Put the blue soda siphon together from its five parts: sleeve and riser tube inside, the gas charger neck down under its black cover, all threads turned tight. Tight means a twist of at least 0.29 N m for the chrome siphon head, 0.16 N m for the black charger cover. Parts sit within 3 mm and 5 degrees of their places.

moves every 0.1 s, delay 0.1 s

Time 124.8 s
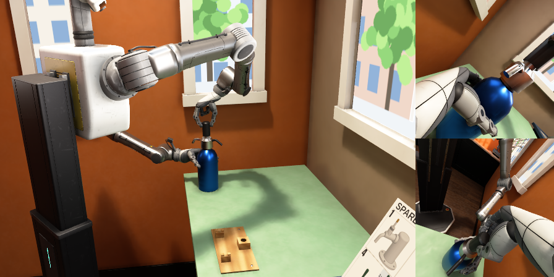C519 R492624665501600499404501529027t515528634i525572634m506572634r489545561e525527587 L493670665563517425423500436089t510504634i525399635m506398635r489397631e365622683

R499499499501553501500t501516496r500501499 L498502499t503467502
R499500499501552500500t501516496 Lt503466502
R498499499501552500500t501515496 Lt503466502
R498499499500552500500t501515496 Lt503466502i498523500
R499500499500552500500t501515496 Lt503467502
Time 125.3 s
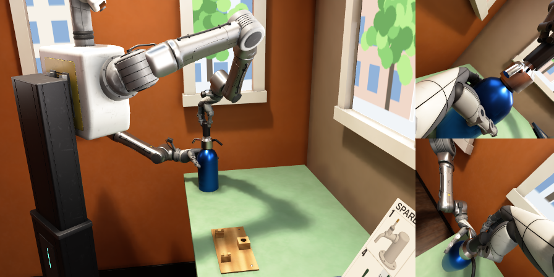C519 R492624665499600500465500594027t515529634i525572635m506572634r489546560e525515581 L493670665563517425423500436089t510504634i525399635m506398635r489397631e365622683

R499499500500552499500t501515496e484488520 Lt503467502
R499499500500552499500t501515496e493507516 Lt503466502
R499500498499553499500t500515496e494514519 Lt503466502
R500500497499553499500t500515496 L499502499t503466502
R499500498499552498500t500515496e475502537 Lt503467502
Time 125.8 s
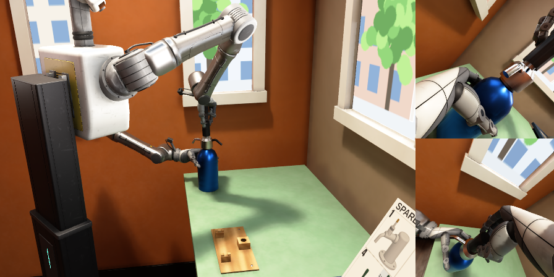C519 R492624665498600500546501589027t515529634i525572635m506572634r489546560e521515587 L493670665563517425423500436089t510504634i525399635m506398635r489398631e365622683

R498499500499551498500t500515496 Lt503467502
R498499500499552499500t500515496e470504537 Lt503467502
R499499499499552499500t500515496 Lt503466502
R499499499499552499500t500515496 Lt503466502
R499499499499550499500t500515496e477513526 Lt503466502
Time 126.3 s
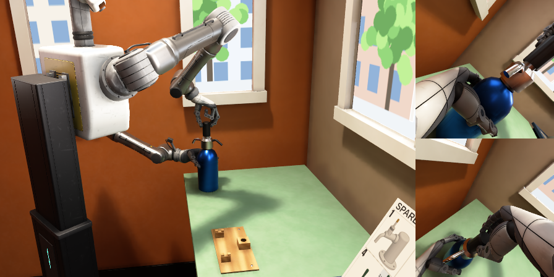C519 R492624665499600501600501508027t515529634i525572635m506572634r489546560e506519607 L493670665563517425423500436089t510504634i525399635m506398635r489398631e365622683

R498499499499534499500t500515496 Lt503467502
Rt500515496 Lt503467502
R499499498t500515496i499493498 Lt503467502
Rt500515496 Lt503466502
Rt500512497i500494498m500495498 Lt503466502
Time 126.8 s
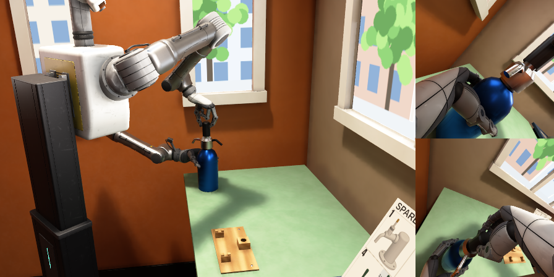C519 R492624665500600500595500469027t515529634i525573635m506572634r489546560e502521611 L493670666563517425423500436089t510504634i525399635m506398635r489398631e365622683

Rt500504499i500498499m500498499 Lt503466502
R500499498500499500500t500499500i500501500m500501500 Lt503466502r499506501
R500499498500497500500 Lt503466502
R500499498500494500500t500499500i499501500m500501500 Lt503466502
R500499498500486501500t500499500m500501500 Lt503466502r500505500
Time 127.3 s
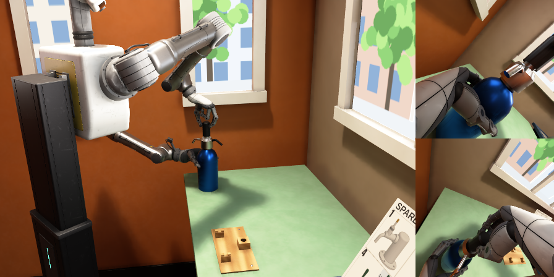C519 R492624665500600500596500472030t515527634i526574635m506574635r489546560e502520611 L493670666564517425424500436089t510504634i525399635m506398635r488398632e365622683

R500499498501476501500t500497500i499502500m500503500 Lt503466502
R500499498501463500500t499494500i500506500m500507500r500499503 Lt503466502
R500499499501452500500i500507500m500507500r500499506e521491476 Lt503466502
R500499498500446500500t499496500i501504500m500504500r500499506 Lt503466502r500506501
R500500498500444500500r500499506e530495464 Lt503467502
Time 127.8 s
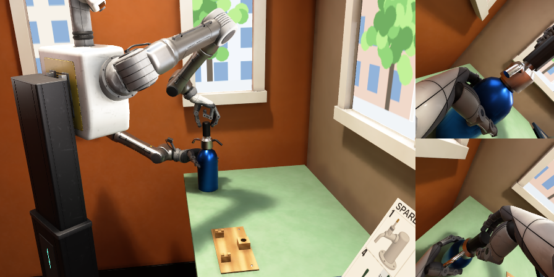C519 R492624665500600500595500532043t514522634i525581635m506581635r489545564e511516601 L493670666564517425424500436089t510504634i524399635m506398635r489398631e365622683

R501500498501443501500r500499505 Lt503466502
R501500498501443501500r500499504e532503457 Lt503467502r500505500
R501500497501443501500 Lt503467502
R500500498501443501500 Lt503467502
R501499499501444501500 Lt503466502
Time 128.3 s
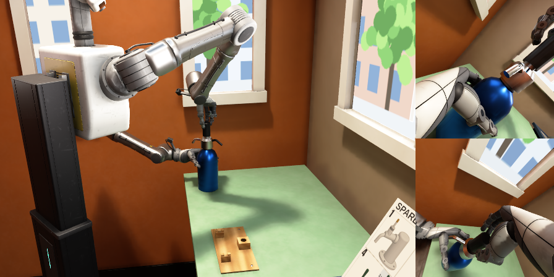C519 R492624665501600499523500597044t514521634i526581635m506581635r489544571e525517582 L493670665564517425424500436089t510504634i524399635m506398635r489398631e365622683

R501499499500444501500r500500501 Lt503466502
R500499499500443501500 Lt503467502
R500499500500444501500e496510514 Lt503467502
R501499500500444501500 Lt503466502
R501500499499444501500 Lt503466502
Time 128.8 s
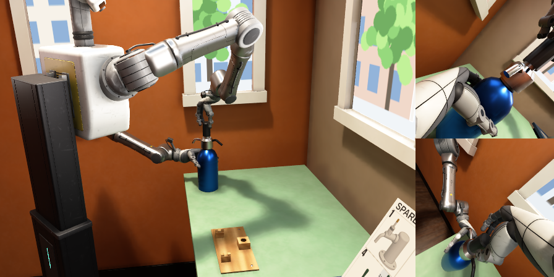C519 R492624665501600501438500578044t514521634i526581635m506581635r489544572e525518582 L493670665564517425424500436089t510504634i524399635m506398635r489398631e365622683

R500499500499444501500e486528535 Lt503467502
R499499500499443501500e484535536 Lt503467502
R500500500499443500500 Lt503467502i499523500
R500500500499446500500 Lt503466502
R499499500499464500500 Lt502467502
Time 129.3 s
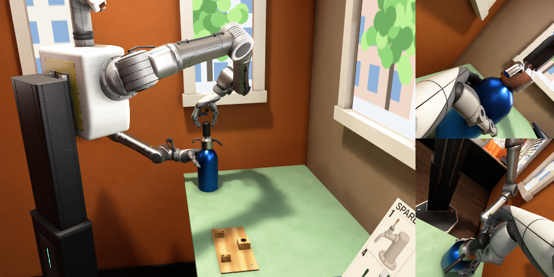C519 R492625664500600501402500479044t514521634i526581635m506581635r489544572e515532601 L493670665564517425424500436089t510504634i525399635m506398635r489398631e364622683

Lt502466502
Lt503466502r500506501
Lt503466502
R500499499500500500500t500501500 Lt503466502i498523500
Rt501504500i500496500m500496500 Lt503466502r500505500
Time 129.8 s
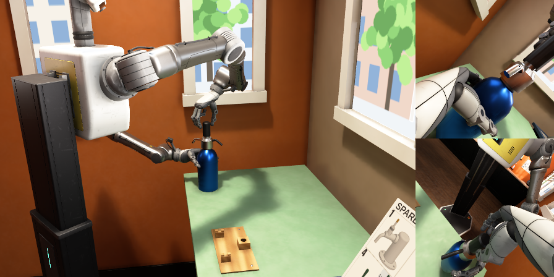C519 R492624664499600500409500458044t514521634i526581635m506581635r489544572e513534604 L493670666564517425424500436089t510504634i525399635m507398635r489398632e364622683

R499499499t501507501i500493501m500493501 Lt503466502
Rt502510501i500490501m500490501 Lt503466502
Rt500504500 Lt503466502
Rt500506498i499499499m500500499r500500499 Lt503467502
Rt501518494i499496497m500496496r500500497 Lt503466502
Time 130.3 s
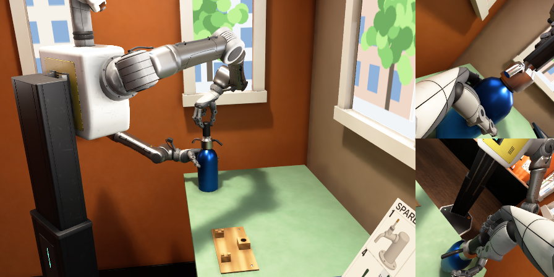C519 R492624665500600500409500458030t514526635i526572636m506572636r489544572e513534604 L493670666564517425424500436089t510504634i525399635m507398635r489397631e364622683

Rt503531489i498490496m500491494 Lt503466502
R499499498500501500500t503531489i498487496m500488495r500500497 Lt503467502r499506501
R499499498500510500500t503532489i498484496m500485495r500500497 L499501498t503467502
R499499498500521500500t503531489i498483495r500500497 Lt503467503
R500499498500536500500t503531488i498484495r500500497 Lt503466502r500505500
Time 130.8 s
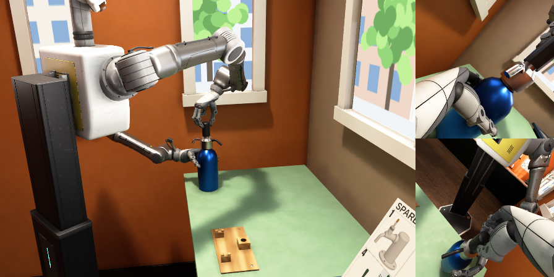C519 R492625665500600500407500463027t515530633i525573635m507573634r489544568e514533603 L493670666564517425423501436089t510504634i525399635m507398635r489397632e364622683

R500499498500547500500t503532488r500500497 Lt503466502
R500499497501553500500t503532488r500501497 Lt503467502
R499499497501554500500t503532488r500501497 Lt503467502
R499499498501554501500t503532488r500501497 Lt503467502
R498499499501554501500t503532488r500501498 Lt503467502
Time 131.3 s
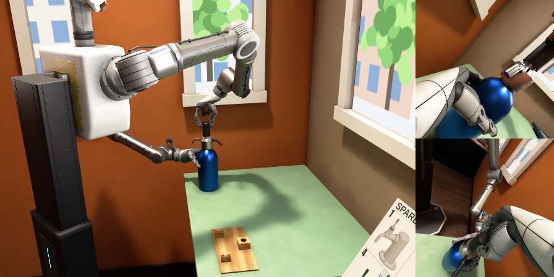C519 R492625665500600499412501548027t515529634i525572635m507572634r489545562e526525584 L493670665563517425423500436089t510504635i525399635m507398635r489397631e364622683

R499499499501554500500t503532488 Lt503467502
R498499499500554500500t503532488r500501499 Lt503467503
R498499500500554500500t503532488 Lt503467503
R498499500501554500500t502532488e486483516 L498502500t503467503
R499498500501555499500t502532488e490499517 Lt504467503
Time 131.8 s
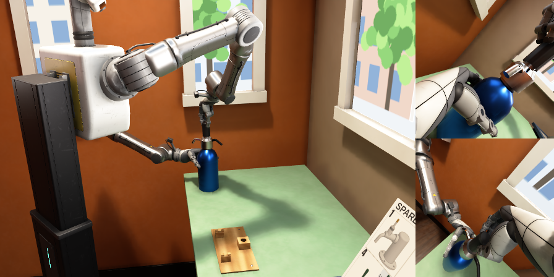C519 R492625665499600499479501598027t515529634i525572635m507572634r489546560e524515581 L493670665563517425423500436090t509505634i525399635m507398635r489397631e365622683

R500499499500555499500t502532488e491507520 Lt504467503
R500499497499554499500t502532488 Lt504467503
R499499498499554499500t502532488e474500538 Lt504467503
R498499500499554499500t502532488e468500542 L498502499t504467503
R498499500499554499500t502532488m499485494 Lt504467503
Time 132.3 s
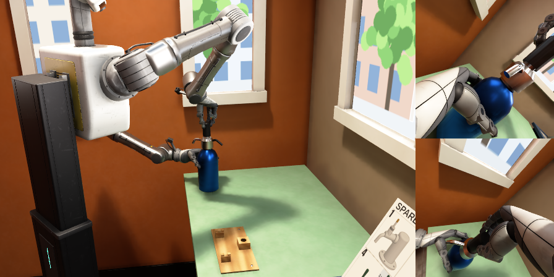C519 R493625665498600500575501566027t515529634i525572635m507572634r489546560e514515597 L493670665563517425423500436090t509505635i525399635m507398635r489397631e365622683

R498499499499554498500t502532488i498486496e469506536 Lt504467503
R499499499499553499500t502532488
R499499499499548499500t502532488i498487496e476510526
R499499498499540499500t502532488
R498499498499525499500t502531488
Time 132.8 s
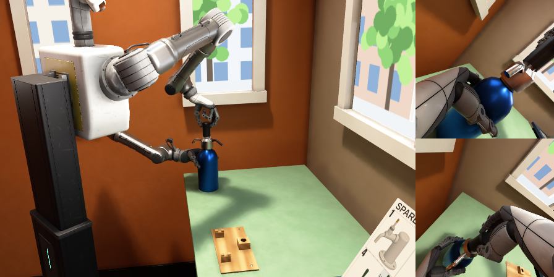C519 R492625665499600500600501490026t515530634i526570635m507573634r489546560e503518609 L493670665563517424423500436090t509505635i525399635m507398635r489397631e365622683

R499499497t502531489i498490497m499482493
R500499497500503500500t501529489
Rt501529489
Rt501524492i498492498m499484494 Lt504473503i497518500m499509500r499505501
Rt500509498i499497499m499494498 L499502499t501490502i499507501m499504500r500502500
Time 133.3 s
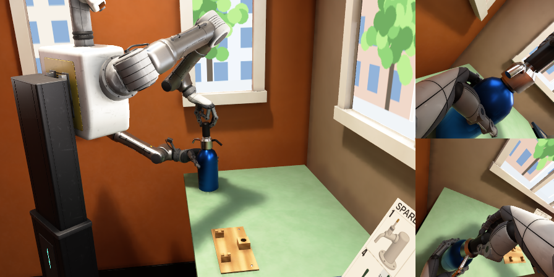C519 R492625665500600500595500469024t515531633i526568634m507575635r489546560e501520611 L493670665563517424423501436090t509505634i526399635m507398636r489397631e365622683

Rt500499500i500501500m500500501 L499501499t500501500i500499500m500499500r500499500
R500499497m500501500 L499499498
R500498497i500501500 L499498498t500500499i500499500m500499500r500499500
R501495498t500500499i500501500m500501500 L498497500t500499499r500499500
R500489498t500498500i500503500m500502500 L496496504t500501498i500498500m500498500r500498500
R500481498t499493500i500508500m500506500r500499503 L491494510t499509496i500492500m500492500r500492500
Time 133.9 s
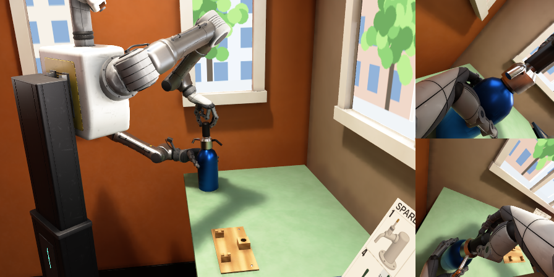C519 R492624665500600500595500469029t515528633i527571634m507577635r489546560e501518611 L492669666563517425423500436094t509506633i526397635m507396635r489395631e363621684

R499475496t498488500i500513500m500509499r500499506 L486492515t499510496i499486497m500485497r500486497
R495471487t498486500i499515501m500511500r500499507 L480490522t498516494i499485494m499484494r499487495
R490472475t498488500i499513501m500511500r500499506 L475488528t498516494i499486492m499487493r499488493
R486478464t498491500i499510500m500511500r500499505e504475484 L472486533m499491494r499491494
R482489459m500506500r500499504e498476488 L473485533i500491494
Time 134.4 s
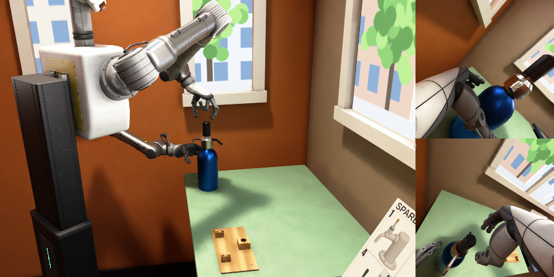C519 R490611658500600500595500468061t512512634i526589635m507591635r489544568e502507604 L482665677564517425424500435104t507526626i525378631m506377629r489378625e355612692

R481498465499499501500i500503500e458452504 L478489526t500500499i500498497
R489498474m500499500e423436514 L485492517t500498501
R496493482500501499500e428448510 L488493513t500497501i500501500
R498494488e464477503 L492496508t500499500
Re490496502 Lt500497501
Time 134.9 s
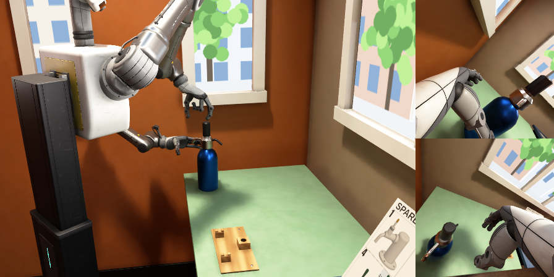C519 R484609645500600501595500469069t512508634i526594635m507594635r489544571e480486606 L473660688564517425424500435104t507527626i525374626m506373627r488373623e351605697

L503499498
hold
hold
hold
R497498498 L498498498
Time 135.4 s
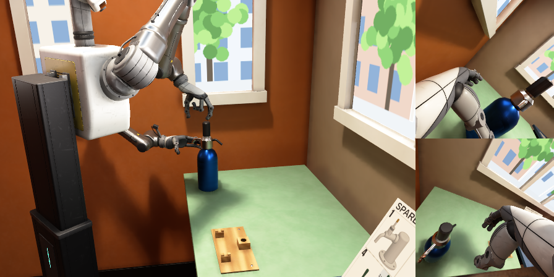C519 R485609644500600500595500468069t512508634i526594635m507594635r489544571e477484606 L473660689563517425423500436104t507524626i525374626m506373627r488373623e351604698

R498498498 L499498497
L500499497
hold
hold
hold
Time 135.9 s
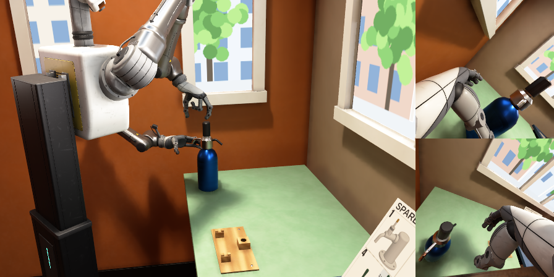C519 R484608644500600500595500468069t512508634i526594635m507594635r489544571e477484606 L473660689563517425424500436104t507524626i525374626m506373627r488373623e350605698

R499499498 L499499498
hold
hold
hold
hold
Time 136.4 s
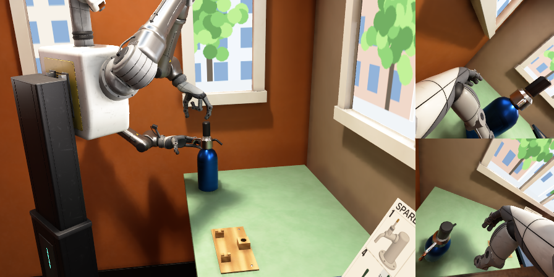C519 R484608644500600500595500468069t512508634i526594635m507594635r489544571e477484606 L472660689563517425424500436104t507524626i525374627m506373627r488373623e350605698

hold
hold
hold
hold
hold
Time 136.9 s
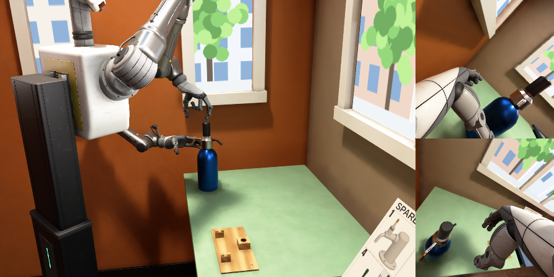C519 R484608644500600500595500468069t512508634i526594635m507594635r489544571e477484606 L472660689563517425424500436104t507524626i525374627m506373627r488373623e350605698

done
